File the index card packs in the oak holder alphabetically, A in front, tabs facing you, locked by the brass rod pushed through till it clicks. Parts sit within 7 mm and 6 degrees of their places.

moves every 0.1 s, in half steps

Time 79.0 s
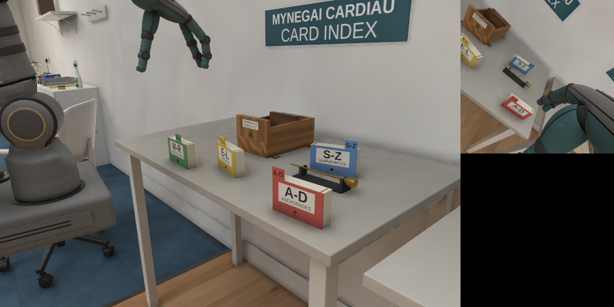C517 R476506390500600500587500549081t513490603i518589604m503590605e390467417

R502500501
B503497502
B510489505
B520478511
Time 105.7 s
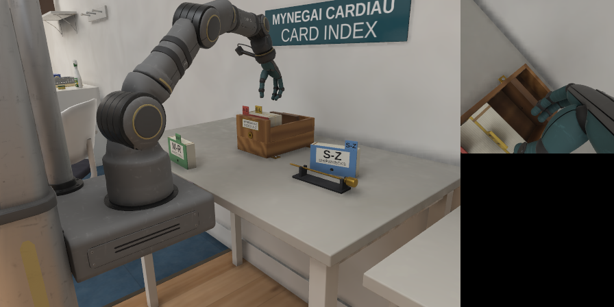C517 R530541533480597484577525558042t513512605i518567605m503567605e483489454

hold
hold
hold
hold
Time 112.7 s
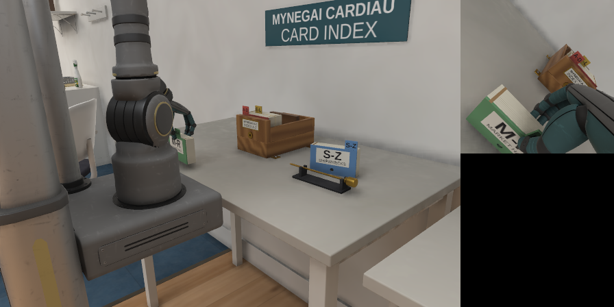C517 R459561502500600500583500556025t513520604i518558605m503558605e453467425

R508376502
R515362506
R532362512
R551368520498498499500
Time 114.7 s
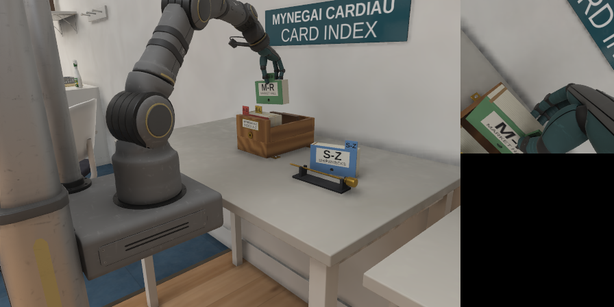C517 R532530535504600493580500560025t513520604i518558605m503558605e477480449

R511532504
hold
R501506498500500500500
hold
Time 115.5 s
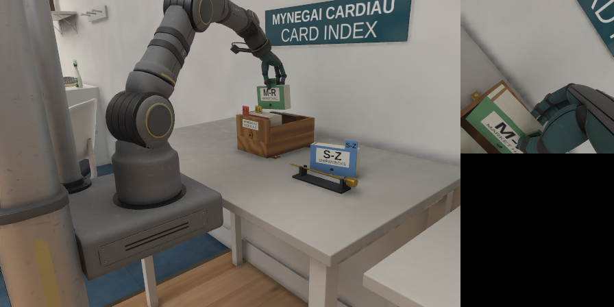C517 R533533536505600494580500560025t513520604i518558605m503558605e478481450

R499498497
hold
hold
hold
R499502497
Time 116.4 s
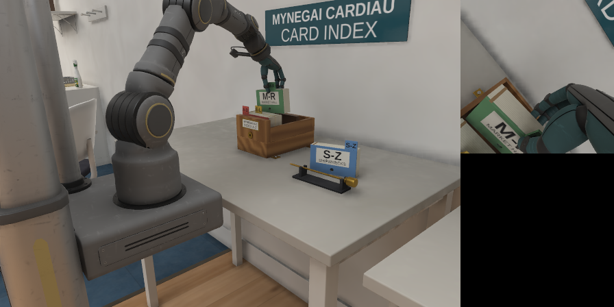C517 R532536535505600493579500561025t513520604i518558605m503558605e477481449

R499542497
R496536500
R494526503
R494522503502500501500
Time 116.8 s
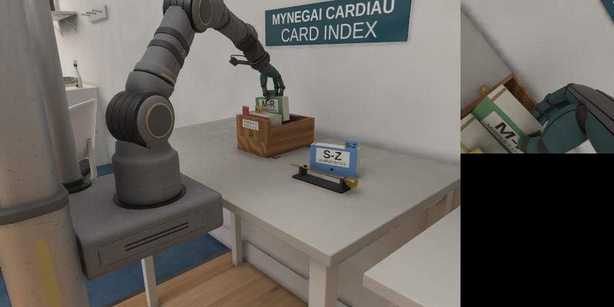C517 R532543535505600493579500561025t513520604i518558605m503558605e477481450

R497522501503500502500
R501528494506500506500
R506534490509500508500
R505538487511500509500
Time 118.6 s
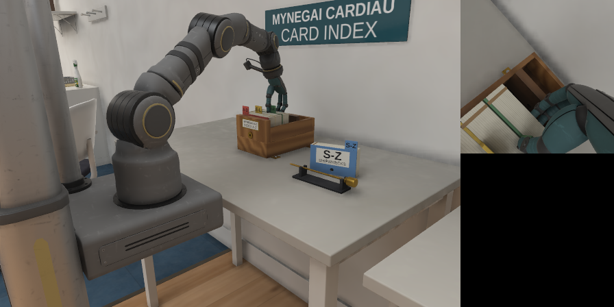C517 R532554534474595481575532557027t513520605i518559605m503560605e488494457

Rt500499500i500499500m500499500
Ri500501500m500501500
Rt500499500i500502500m500502500
Rt500499500i500502500m500502500
R499502497t500498500m500502500
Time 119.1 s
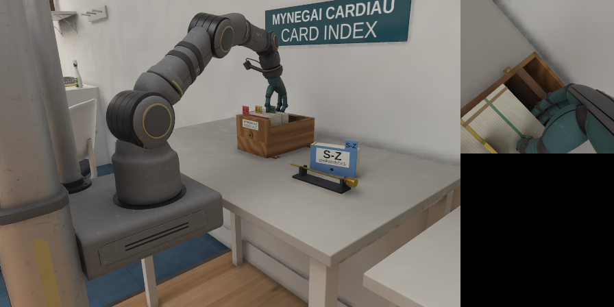C517 R532554534474594480575533557032t513518605i518562605m503562605e488494457

R499492497t500494500i500505500m500505500
R501478498t500494500i500506500m500506500
R503452495500498500500m500504500
R507426488t500498500i500501500m500501500
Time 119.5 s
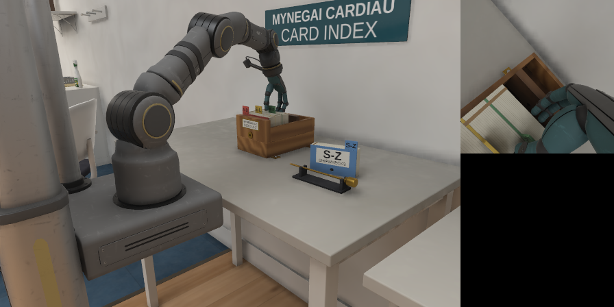C517 R532551534473594480575533557043t512513605i518568605m503568605e488494457

R518420464504496498500i500499500m500499500
R533434431507492492500
R548460401510488490500
R559484382511486488500
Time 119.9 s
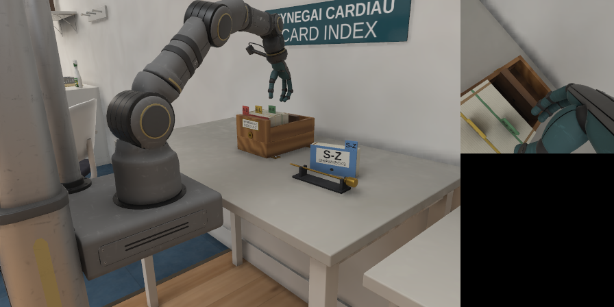C517 R535542528476595481574530560043t512512605i518567605m503567605e487487450

R564498373513486486500
R564504370513486486500
R564506370513484486500
R564506370513484486500
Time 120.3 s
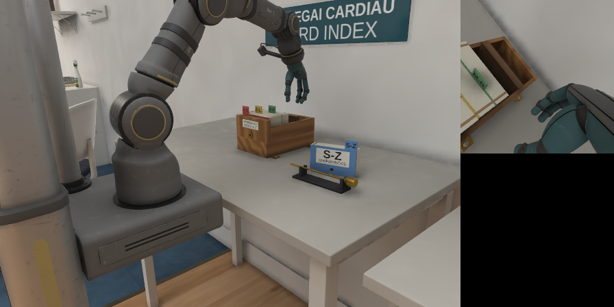C517 R546541507485598487570520568043t512512605i518567605m503567605e485477435

R565506371513484486500
R564506373513486486500e492482426
R564512373513486486500
R563522375513486486500
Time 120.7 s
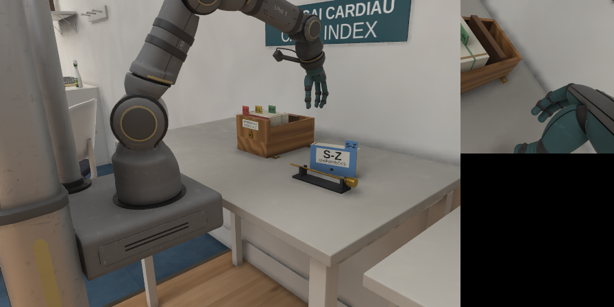C517 R556542487493600494565510575043t512512605i518567605m503567605e484474423

R556538387511486488500
R547560407509488489500
R533570436507492492500
R519566463
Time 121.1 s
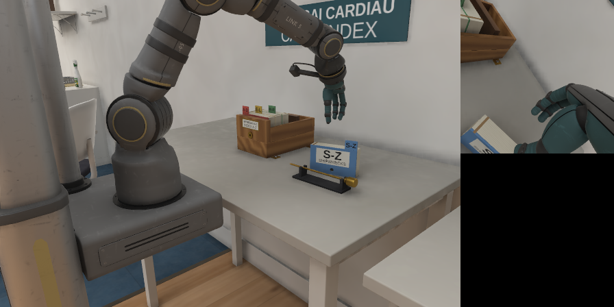C517 R564550472499600499560501580043t512512605i518567605m503567605e487475415

R508548482
R504528493
hold
hold
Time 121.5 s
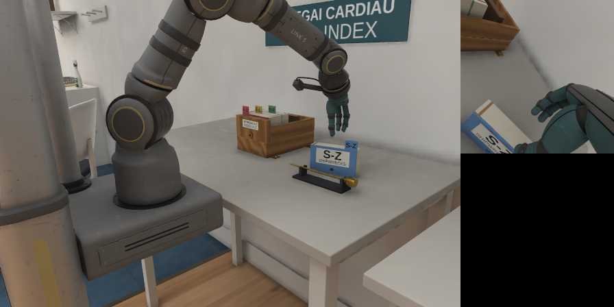C517 R566556470500600500560500580043t512512605i518567605m503567605e489477413

hold
R500500500
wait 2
R500512500
R500524500
R500542500
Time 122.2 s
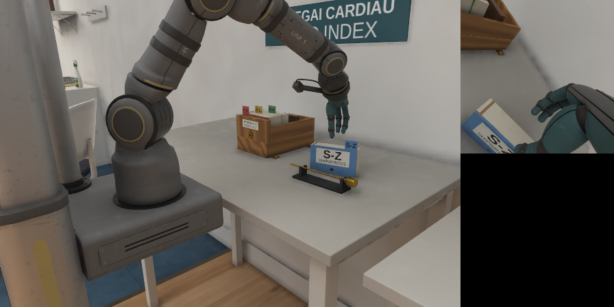C517 R565558470500600500560500580043t512512605i518567605m503567605e490477413

R502552501
R500554500
R500546500
R500530500
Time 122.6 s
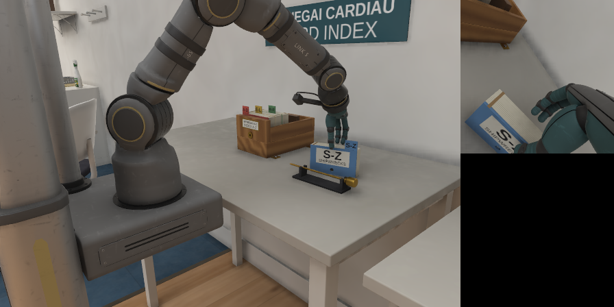C517 R565565470500600500560500580043t512512605i518567605m503567605e494480413

hold
hold
Rt500503500i500497500m500497500
Rt500505500i500495500m500495500
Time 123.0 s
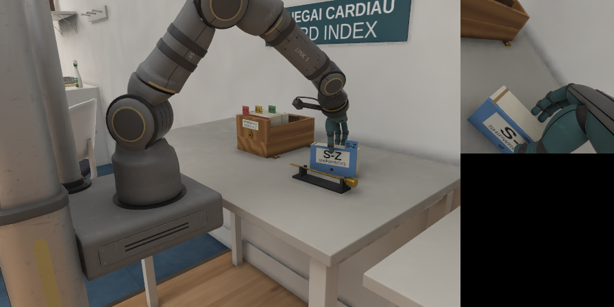C517 R565567470500600500560500580042t512512605i518567605m503566605e494480412

Ri500495500
Rt500505500i500495500m500495500
Rt500504500i500495500m500495500
Rt500504500i500494500m500495500
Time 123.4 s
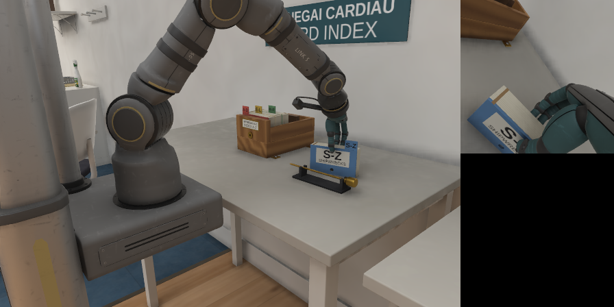C517 R565567470500600500560500580030t513518605i518560605m503560605e494480412

Rt500505500i500494500m500495500
Rt500502500i500498500m501500500
Rt501508498i500496498m500499499
Rt501513497i499493498m500497499
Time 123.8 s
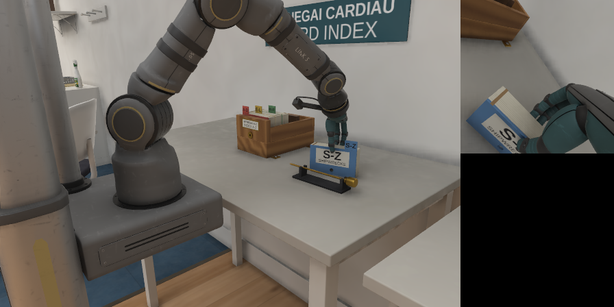C517 R565567470500600500560500580027t513518605i518558606m503559605e494480412

Rt501514496i499491497m500496498
Rt501514497i499490498m500494499
hold
hold
R500482500
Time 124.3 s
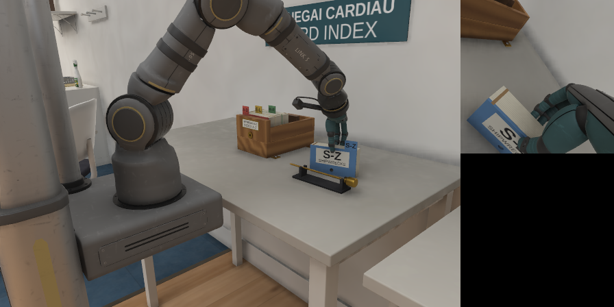C517 R565567470500600500560500580025t513520605i517557605m503558605e494480412

R500462500
R500426500
R499396502
R498372508
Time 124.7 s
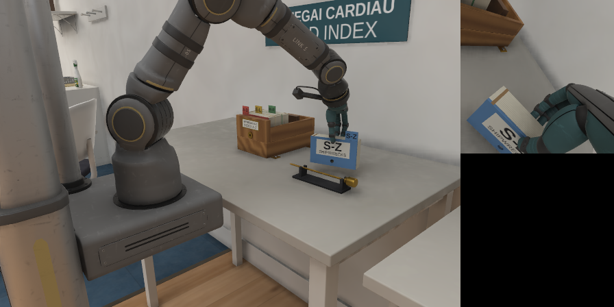C517 R565559470500600500560500580025t513520605i517557606m503558606e491477413

R493360519
R484360539500504500500
R475370562500506500500
R465392588500510500500
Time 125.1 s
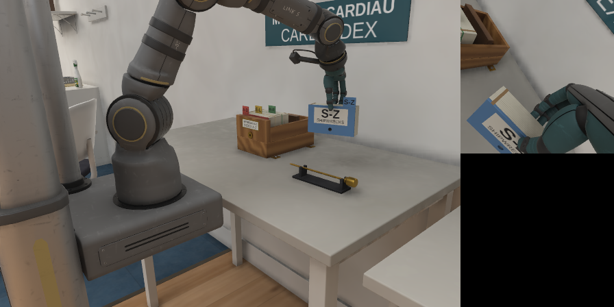C517 R564540473500600500561500580025t513520605i517557606m503558606e483473416

R459416610500512500500
R453446625500516500500
R449468635502516501500
R446486640502516501500
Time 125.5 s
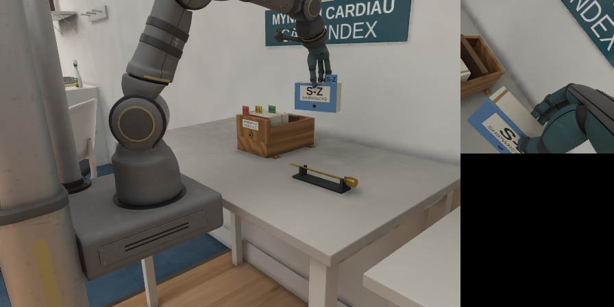C517 R557527492500600499567501575025t513520605i517557606m503558606e480472423

R445492642503516499500
R445496642501516498500
R445498642501518498500
R445498642500518500500
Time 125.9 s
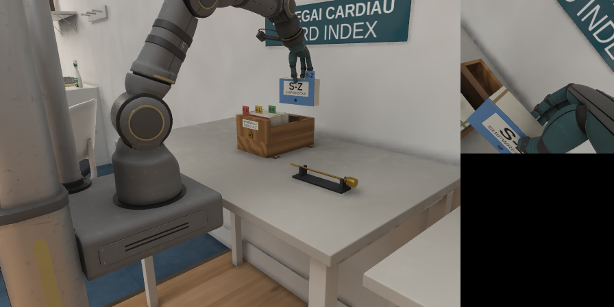C517 R549527512500600500572501569025t513520605i517557606m503558606e482475434

R447500638502518501500
R454512623503514499500
R462526601503512499500
R475538567
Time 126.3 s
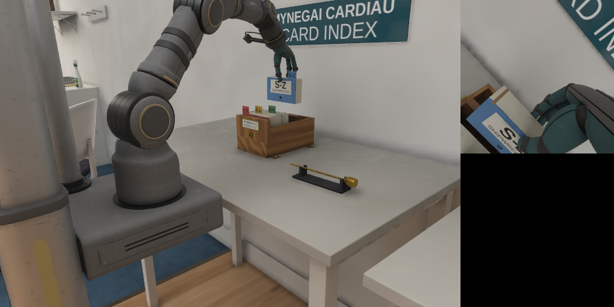C517 R541528535500600500578500562025t513520605i517557606m503558606e483483448

R487542534
R496532511
R499518502500500500500t500514497m501495498
hold
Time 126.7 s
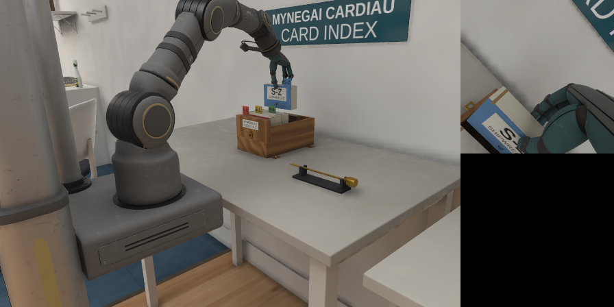C517 R539534539500600500579500561025t513520605i517557606m503558606e483485451

R499500497
hold
hold
R502504497502502501500
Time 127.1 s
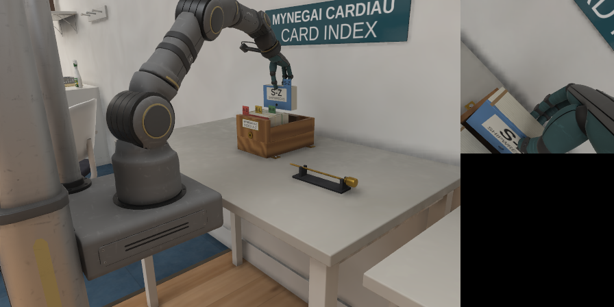C517 R539534539500600500579500561025t512520605i517557605m504558605e483485451

R502510497501504503500
R502516497501506503500
R500516496
R496516495500502500500
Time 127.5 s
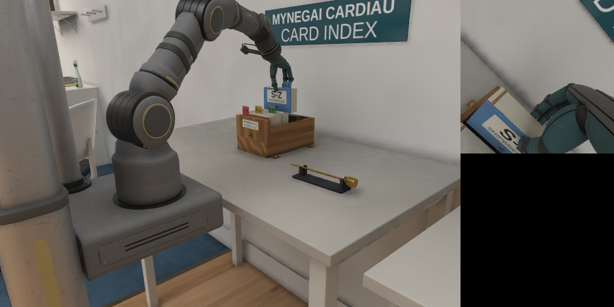C517 R539536539499600500581501559025t512520605i517557605m504558605e483485451

R492514493498500499500
R490516497494500494500
R492518502491500492500
R494520506489500491500
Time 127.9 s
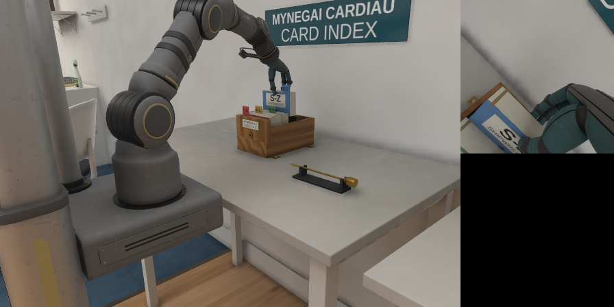C517 R538539538501600498581500559025t512520605i517557605m504558605e482485452

R495522509491500492500
R495522509
R495520509497500498500
R497520505
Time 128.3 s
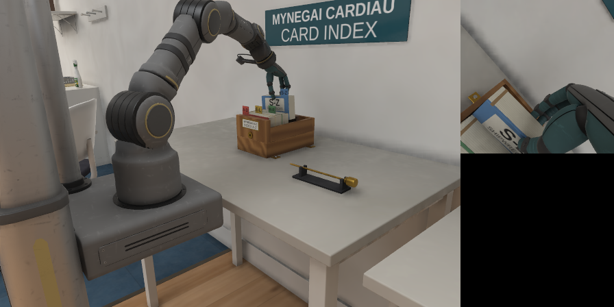C517 R537543540504600494581500559025t512520605i517557605m504558605e481487454

R499520502502500501500
R502526497507500504500
R507534492511500509500
R509538489511500509500t502514496i500492498m499495498e519498483
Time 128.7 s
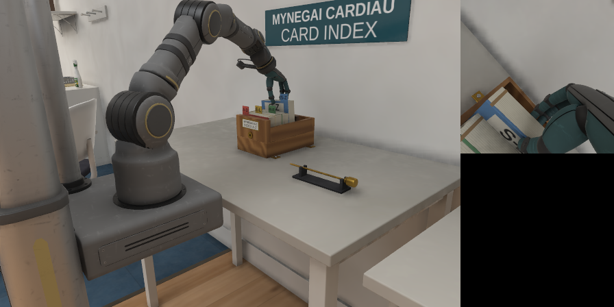C517 R537546540503600495581500559025t512520605i517557605m504558605e482487454

R509536489508500509500
R507528492498500515500
R505520496489500523500
R504512500479500532500
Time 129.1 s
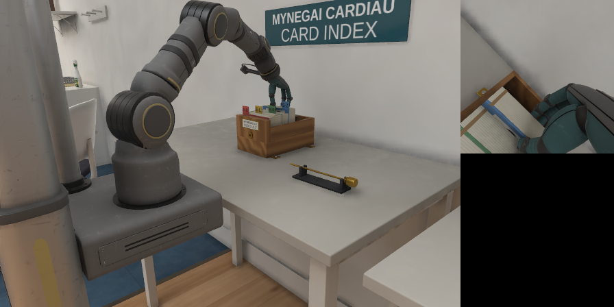C517 R538552539495600497581505559025t512520604i518557606m503558605e486489454

R504510500476500533500
R503508499482500527500
hold
hold
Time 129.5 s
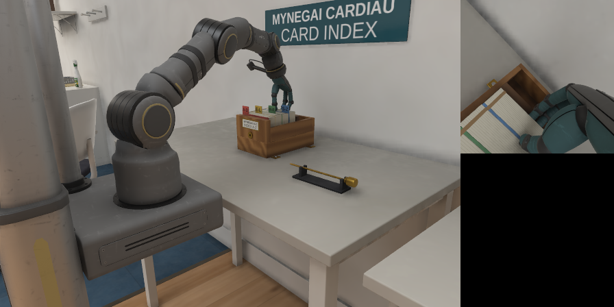C517 R538553539482598488579522557021t513524604i518557605m503558605e490498459

Rt501510498i500490498m501495499
Ri500490497
hold
Rt500507498i499492498m500496499
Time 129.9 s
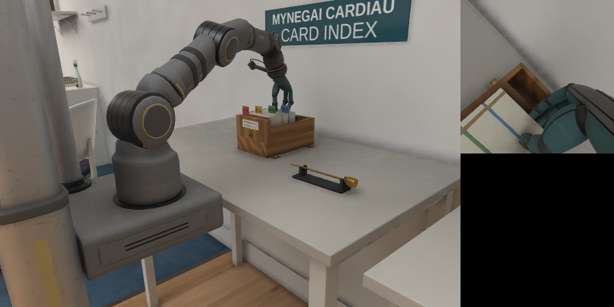C517 R538553539480597487579524557020t513525604i518557605m503558605e491499459

Rt500502499i500498499m500499499
Rt500499500i500501500m500501500
Rt500498500i500501500m500501500
Rt500497500i500501500m500501500
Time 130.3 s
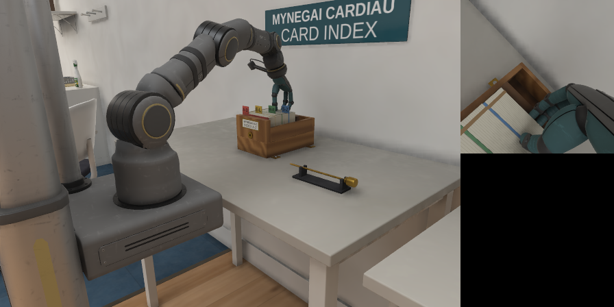C517 R538553539479597487578525557022t513525603i518559606m503560605e491499459

Rt500496500i500502500m500502500
R498502499t500494501i500504500m500504500
Rt500494501m500504500
Rt500494501m500502500
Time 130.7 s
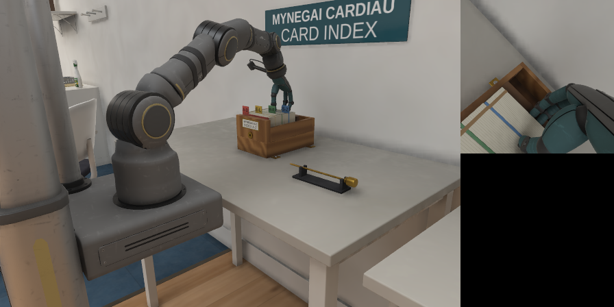C517 R538554539480597487579524557028t513522604i518562606m503563605e491499459

Rm500499500
R501498498t500495500i500501500m500499500
R501482498501500498500t500495500
R500464496503500495500i500499500
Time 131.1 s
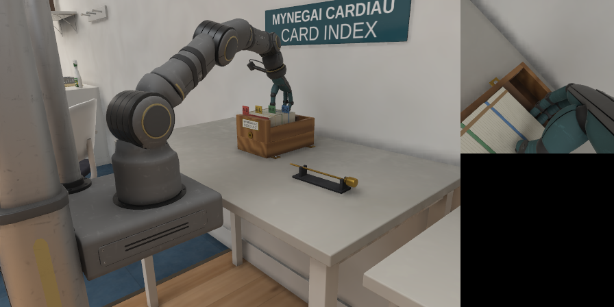C517 R537553539480597486579524557035t513515604i518564606m503563605e490499459

R505434484508500493500t500500501
R509420464514502496500
R523440428519504507500t500502500
R535474393524508519500
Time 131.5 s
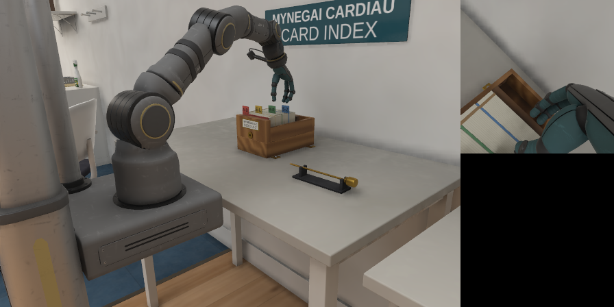C517 R539543535481598492579519558035t513515605i518563606m503563605e489491453

R542506367528510528500
R545520355529512530500
R546526353529512533500
R547528351529512533500
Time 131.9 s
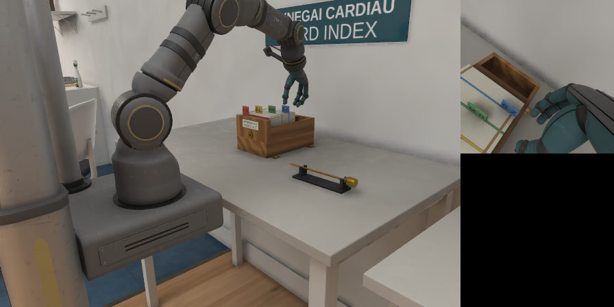C517 R545545515467594508579523556034t513516604i518563606m503563605e492481434

R547528351529512533500
R547528351529514533500
R547530351528512535500e531516398
R547530351528512535500e535528400
